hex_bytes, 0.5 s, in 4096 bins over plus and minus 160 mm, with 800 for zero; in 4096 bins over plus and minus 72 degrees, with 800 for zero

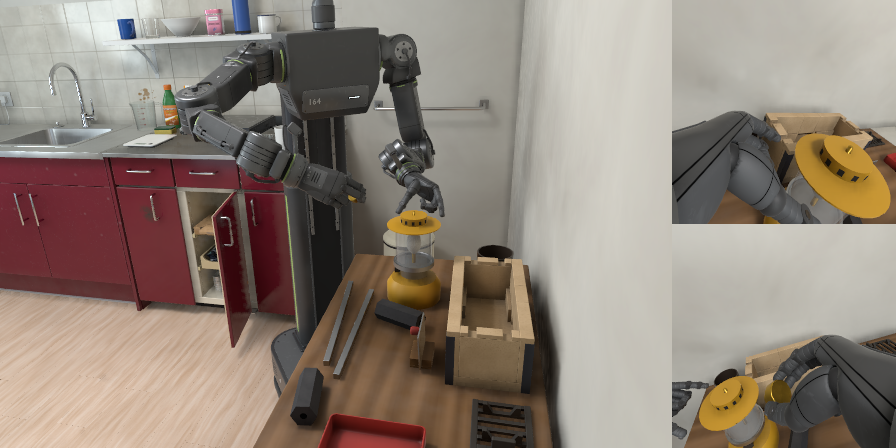R 17 343 1009, 56 62 56, 71 0 -71, 20, tips 13 24 104, 19 56 105, 5 57 105, -9 36 47, -18 35 43. L 172 443 1154, -29 54 -79, -94 1 35, 61, tips 13 11 103, 13 -89 104, 5 -36 62, -8 -34 53, -18 -33 48. Base. Camera 624, -2 37 93, 100 5 0

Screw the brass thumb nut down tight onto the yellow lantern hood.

801800801800800800EFE7F37FF8018008008008008008008008008008008008006F37FE85980285D7FC3F3800800800800800800800800800800802810800804810800800800
